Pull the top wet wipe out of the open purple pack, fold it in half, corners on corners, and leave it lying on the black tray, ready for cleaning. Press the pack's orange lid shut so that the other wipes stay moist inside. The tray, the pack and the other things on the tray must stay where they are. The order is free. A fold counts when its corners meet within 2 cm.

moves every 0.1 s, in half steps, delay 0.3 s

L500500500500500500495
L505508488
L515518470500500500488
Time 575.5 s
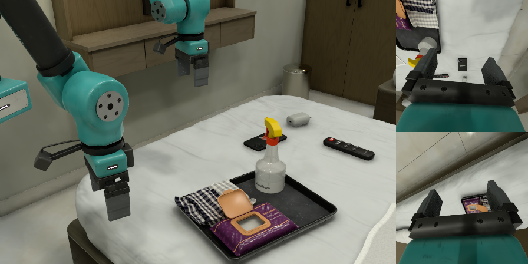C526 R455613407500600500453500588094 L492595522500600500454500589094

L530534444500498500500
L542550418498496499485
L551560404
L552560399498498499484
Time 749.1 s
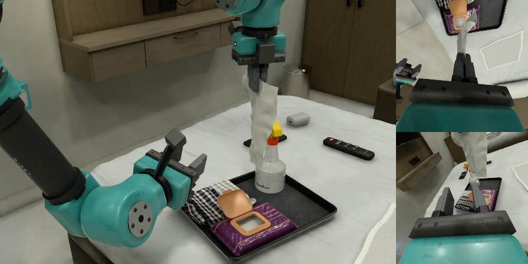C526 R492594414551500586584523451040 L526577452500600501596500527002

R453478474510498518500 L505510505502424500500
R455478476510500518500 L505510505502424500500
R460480477510500516500 L505510503500426498500
R464482480507498513500 L505510505500426498500
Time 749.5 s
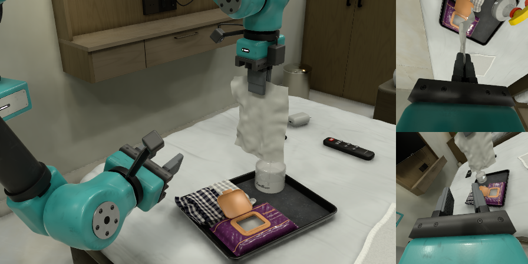C526 R481589408550500586580538453040 L528579453499600500565500576002

R478490487504500507500 L505512505500426500500
L507514504500424500500
L507518504500424500500
L507524504500426500500
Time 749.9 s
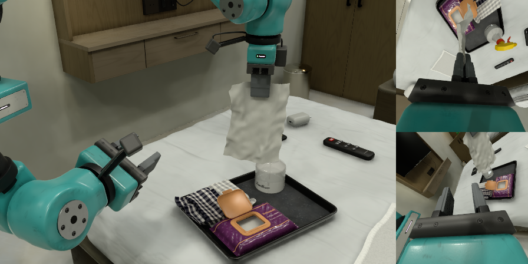C526 R473585403551500586575550456040 L529581454499600501513499599002

L508530506500426500500
L510532508500424498500
L510534508501424498500
L510540508500424500500
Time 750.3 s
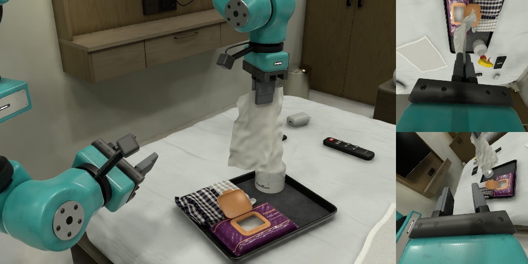C526 R472585403551500586574550456040 L530586455499600500457499590002

L510544508500424500500
L512544509500426500500
L512546507500426498500
L512546509501424498500
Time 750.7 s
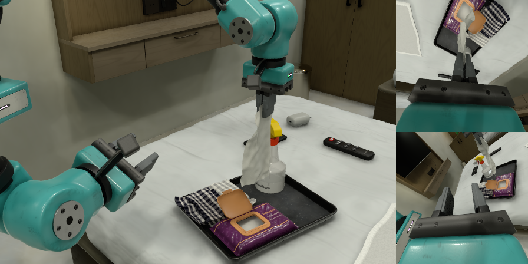C526 R472585403551500586575550456040 L533594457499600500414499552002

L510546508502424500500
L511544510500428500500
L510540508500436498500
L508534506500446498500
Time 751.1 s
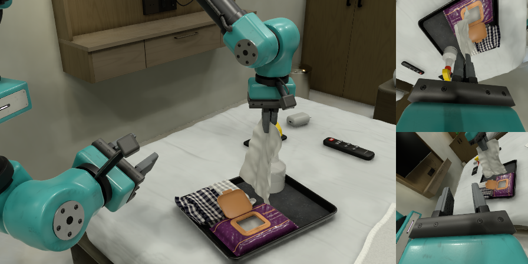C526 R472585403551500586575550456040 L535604459499600500400499496002

L505520503500468500500
hold
hold
L498500500500500500500
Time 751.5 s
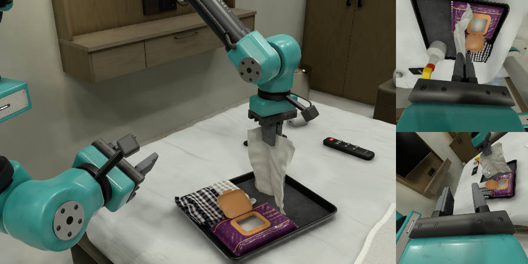C526 R472585403551500586575550456040 L537612460500600500412500453002

hold
hold
hold
hold
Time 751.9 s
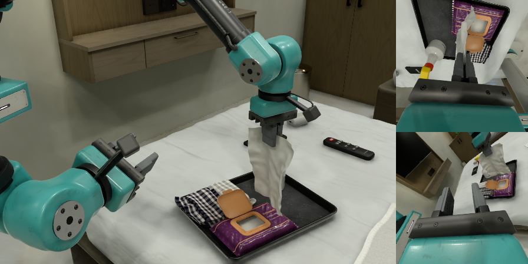C526 R472585403551500586575550456040 L537612460500600500413500452002

hold
hold
hold
hold
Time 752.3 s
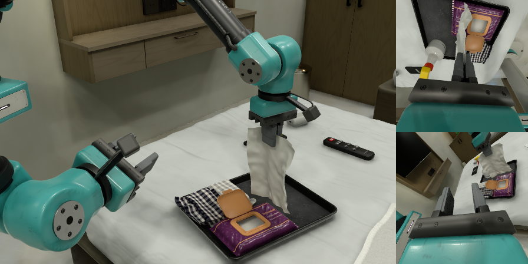C526 R472585403551500586575550456040 L537612460500600500413500452002

hold
hold
hold
hold
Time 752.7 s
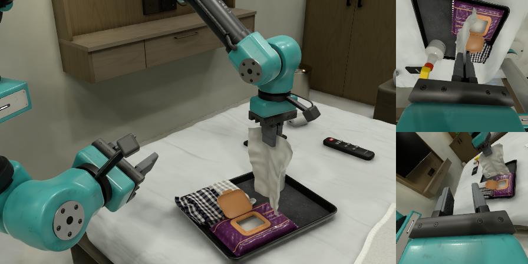C526 R472585403551500586575550456040 L537612460500600500413500452002

hold
hold
hold
hold
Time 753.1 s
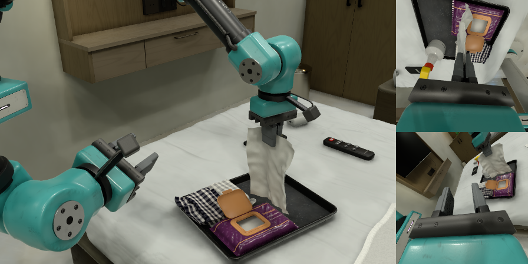C526 R472585403551500586575550456040 L537612460500600500413500452002

hold
hold
hold
hold
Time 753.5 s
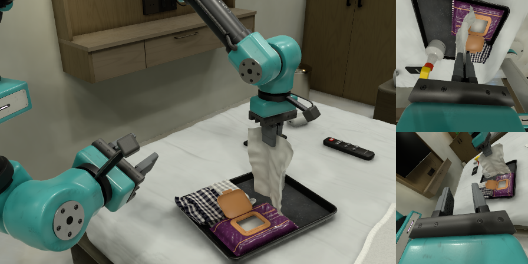C526 R472585403551500586575550456040 L537612460500600500413500452002

L500512498
L498526499500498500500
L498532500501498498500
L501530504
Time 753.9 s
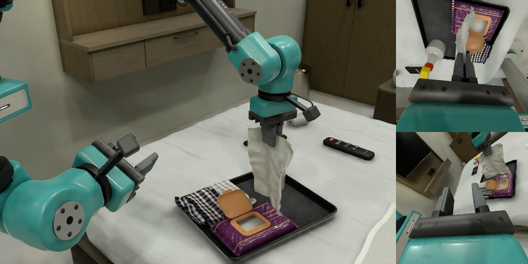C526 R472585403551500586575550456040 L537613460500600500413500452002

L510530508503500495500
L520530514503500493500
L525528517504500493500
L529524518504500493500
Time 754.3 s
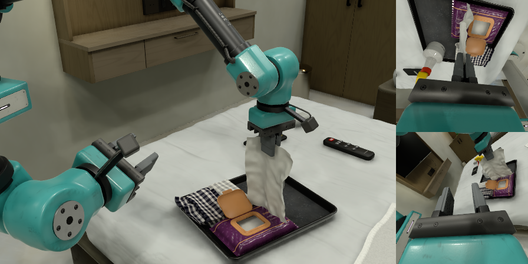C526 R472585403551500586575550456040 L537619461501600501413501451002

L531526519506500490500
L532526521506500490500
L531526519506500490500
L531524519506500490500
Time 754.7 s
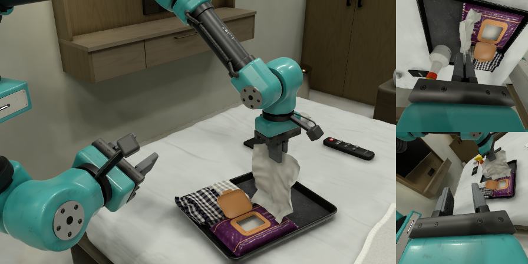C526 R472585403551500586575550456040 L543626465506600504413507451002

L531526519506500490500
L532528521506500490500
L531528519506500490500
L531524519506500490500
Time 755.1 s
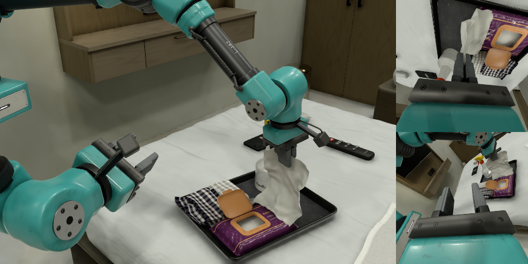C526 R472585403551500586575550456040 L550631469513599508414516452002

L529524518504500491500
L529524518504500491500
L529522518504500491500
L526522516504500493500
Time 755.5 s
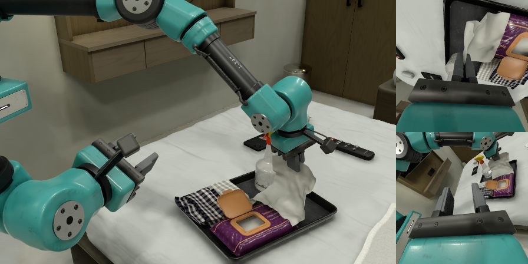C526 R472585403551500586575550456040 L557637473520597512415523452002

L526520516506500492500
L524518513504500493500
L514510509
L505504503501500498500
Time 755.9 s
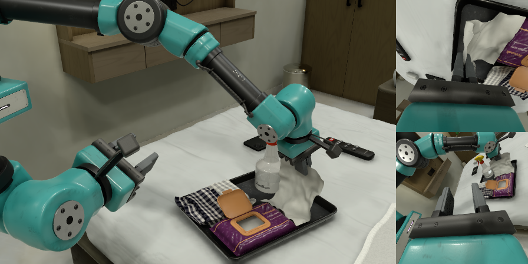C526 R472585403551500586575550456040 L563642477525596515417529453002

hold
hold
hold
hold
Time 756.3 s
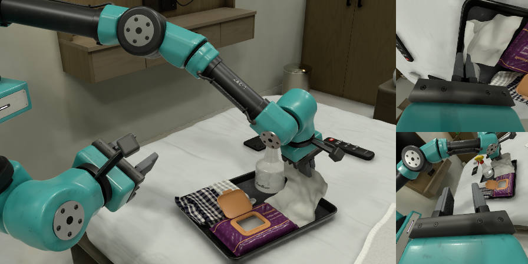C526 R472585403551500586575550456040 L565644479528594517418533454002

L500512498
L497524495498498500500
L494532493
L494530491500498500500
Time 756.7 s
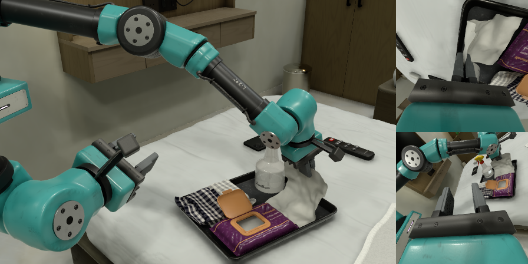C526 R472585403551500586575550456040 L565644479528594517418533454002

L489532488498498500500
L487530487498498500500
L485528487498498500500
L484528485499498502500
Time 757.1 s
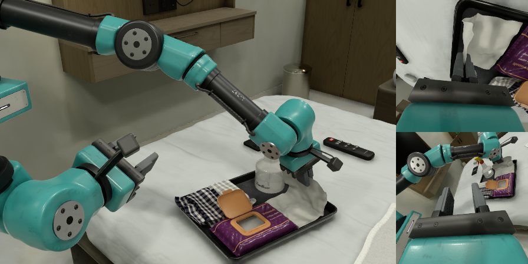C526 R472585403551500586575550456040 L564651477527595517418532452002

L485524487499498502500
L483522488499498502500
L485520489498498500500
L485520489498498500500
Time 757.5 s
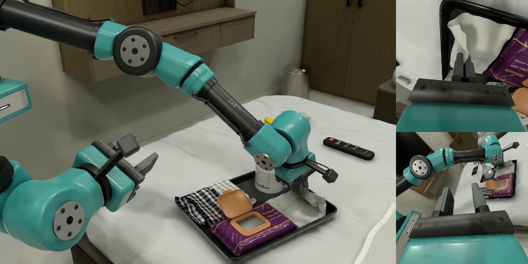C526 R472585403551500586575550456040 L561657474526595516419530450002

L488518491498498500500
L488518491499498502500
L488518493499498502500
L490514494498498500500
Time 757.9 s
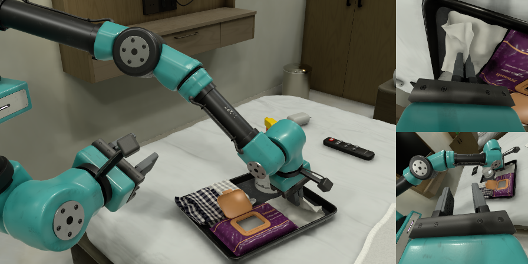C526 R472585403551500586575550456040 L557661471525596515419529449002

L493508497
L498504499
hold
hold
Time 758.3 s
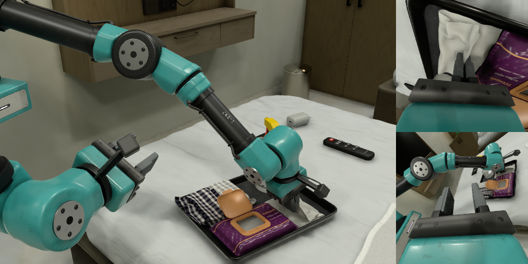C526 R472585403551500586575550456040 L555665470524596514420528447002

hold
hold
L497496497502504501500
L493496496503508503500
L492498494502510501500
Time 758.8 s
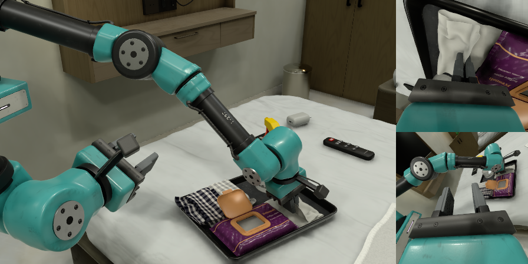C526 R472585403551500586575550456040 L555665470524596514420528447002

L493502496502510501500
L495500497
hold
hold
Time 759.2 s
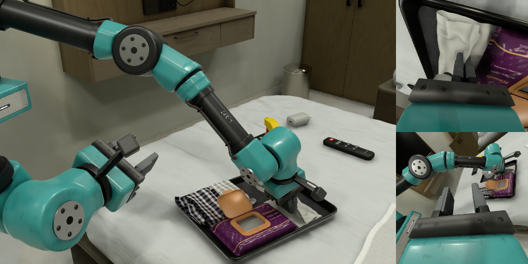C526 R472585403551500586575550456040 L553665469523596514416527453002

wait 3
L502484501501502498500
L507468504
L511460510501500498500
L513462511501500498500
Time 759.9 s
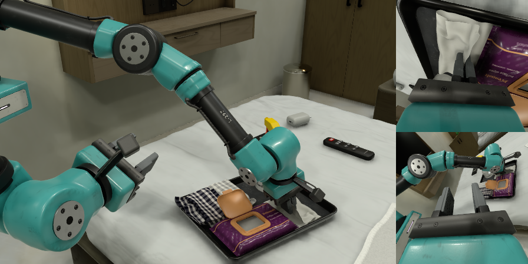C526 R472585403551500586575550456040 L553665469523596514415527454002

L518460516
L521462520501500498500
L525464521
L525468521501500498500
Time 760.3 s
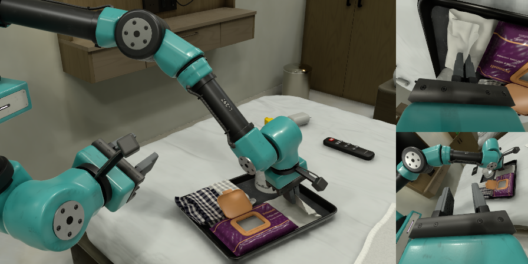C526 R472585403551500586575550456040 L555657470525595515416530455002

L525472521503500497500
L528472522503500497500
L525476521501500498500
L523480517501500496500
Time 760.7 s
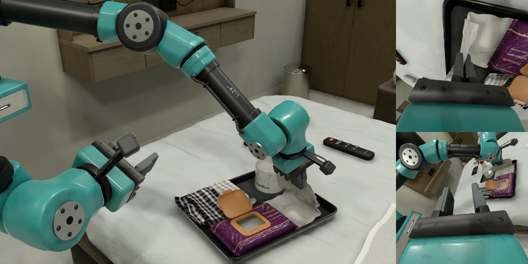C526 R472585403551500586575550456040 L560649475527595516416531455002

L512490509
L505496503
hold
L500500500
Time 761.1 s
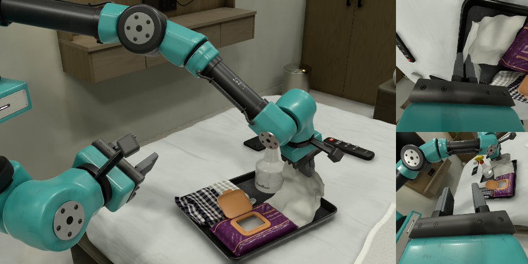C526 R472585403551500586575550456040 L566643479529594518417534456002

hold
hold
hold
L497512497500498500500
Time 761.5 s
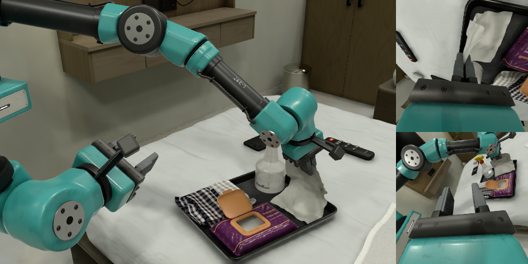C526 R472585403551500586575550456040 L566643479530594518417534456002

L494524493499496502500
L491528490499496502500
L491526490498496500500
L491526490498496500500
L491526488498496500500
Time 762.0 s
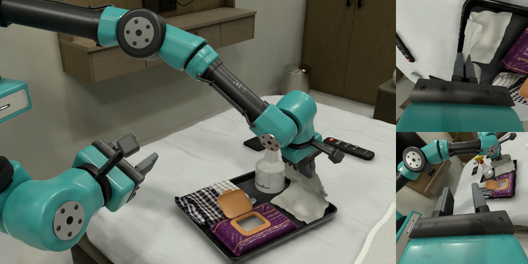C526 R472585403551500586575550456040 L565646479528594518418533454002

L489524486498496500500
L489522486496496501500
L487522487497496503500
L487518487499496502500
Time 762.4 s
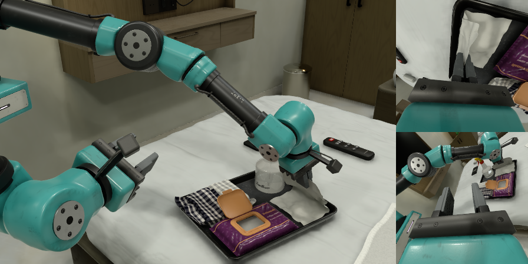C526 R472585403551500586575550456040 L564651476527595517419532452002

L489514488
L489514488498498500500
hold
L498502499
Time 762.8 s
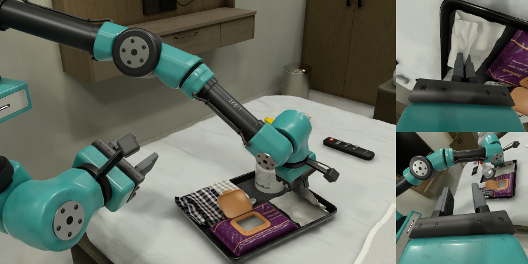C526 R472585403551500586575550456040 L561656473525595516420530448002

hold
L500500500
L500502500
L495512497499500502500
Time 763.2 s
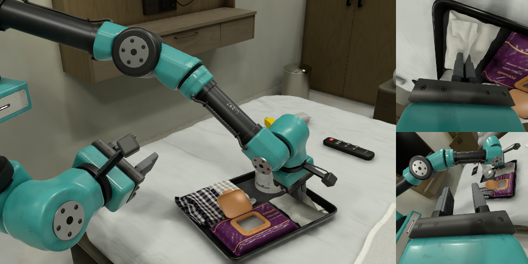C526 R472585403551500586575550456040 L559658472525596516420529448002

L490522494499502502500
L488526493499504502500
L488522491499502504500
L483516490499502504500
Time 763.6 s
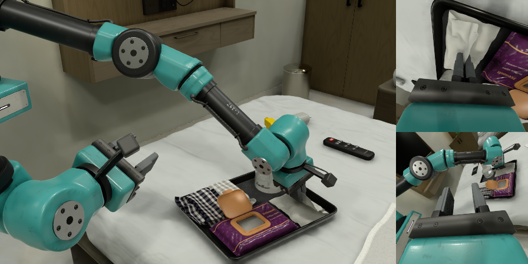C526 R472585403551500586575550456040 L559659472524596515420528447002

L478512487499504504500
L481502488497504505500
L481498488497504505500
L485490489499502504500
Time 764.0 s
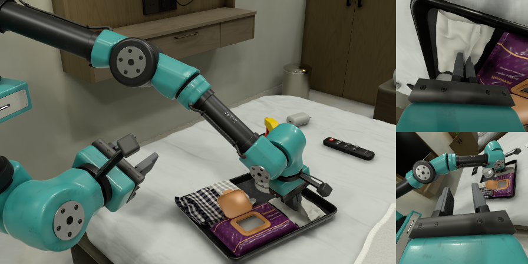C526 R472585403551500586575550456040 L555664470522597514418526449002

L486488491499502504500
L488484495
L493484496499502502500
L493484496499502502500
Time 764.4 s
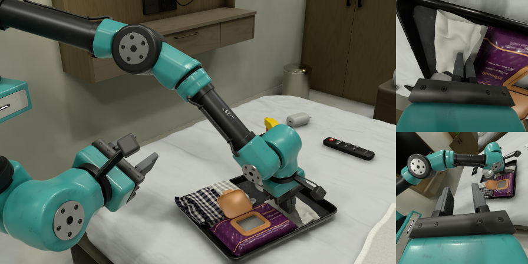C526 R472585403551500586575550456040 L552663467519597512416523451002

L491488496499502502500
L493488496499502502500
L492490494499502504500
L495492497
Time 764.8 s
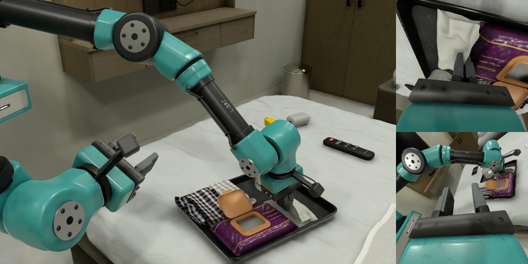C526 R472585403551500586575550456040 L549660466518598511415521452002

hold
hold
hold
L505504503501504498500
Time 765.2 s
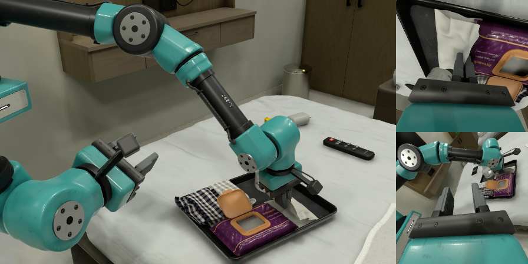C526 R472585403551500586575550456040 L548658465516598510414518453002

L510510506503506497500
L510514508503506497500
L507516504
L505518503501502498500
L502520501
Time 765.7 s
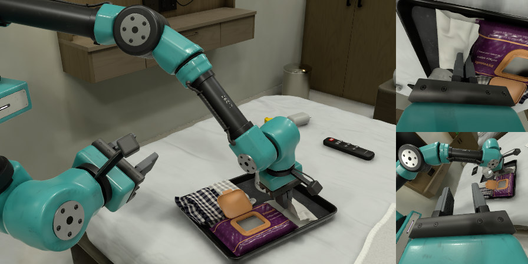C526 R472585403551500586575550456040 L549659466517598511413520455002

L505518503501500498500
L505516503501500498500
L510512506501500496500
L512512507503500495500
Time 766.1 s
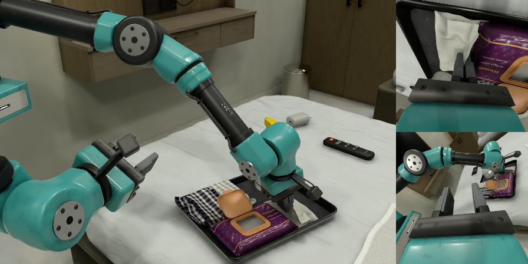C526 R472585403551500586575550456040 L550662466519598511412522457002

L514508509
L517502510501498496500
L517502512501498496500
L517500510501498496500
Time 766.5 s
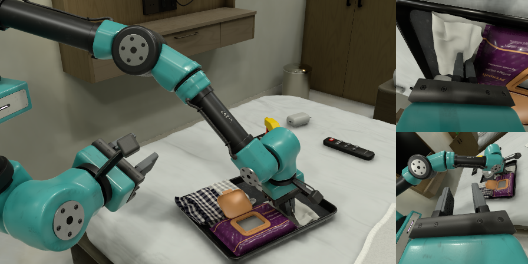C526 R472585403551500586575550456040 L552666468521597513413525457002

L510500506
L503500503502500500500
hold
hold
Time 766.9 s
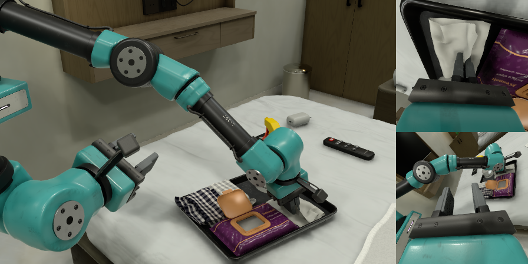C526 R472585403551500586575550456040 L556666470524596514414527456002

L490496492499496502500
L480492484495494505500
L477490483495496505500
L478492485495498505500
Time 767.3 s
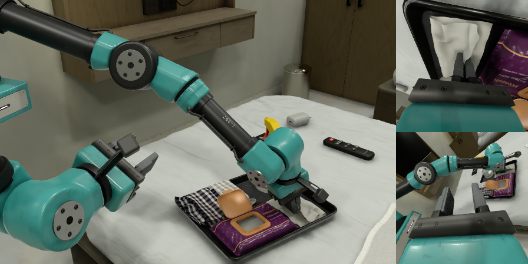C526 R472585403551500586575550456040 L556666470524596515414528457002

L480488486497498505500
L487484489497498503500
L489484490497500503500
L490484492
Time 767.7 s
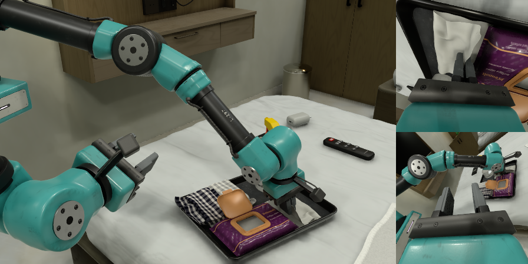C526 R472585403551500586575550456040 L551664467520597512415523453002

L492486494499500504500
L495490495
L495502497
L500512500
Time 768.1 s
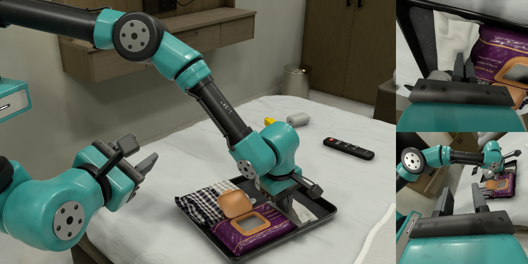C526 R472585403551500586575550456040 L549661465518598510415521452002

L505518503
L507516504
L510516506501500496500
L510516506503498495500
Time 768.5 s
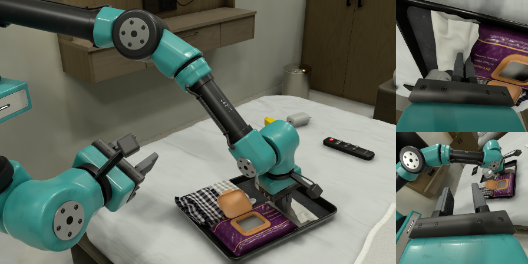C526 R472585403551500586575550456040 L548661464516598510414519452002

L512514507503498495500
L514512509503498495500
L517506512503498493500
L517504512503498493500
